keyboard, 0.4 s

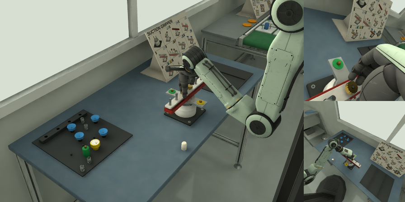R 140 767 1179, 0 100 0, 4 0 100, 41, tips 18 23 149, 30 83 150, 8 84 150, -13 49 80. Base. Camera 916, 0 57 82, 100 1 0

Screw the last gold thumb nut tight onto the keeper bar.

> d1 f1 w1 q22 x5 thumb 1 1 0
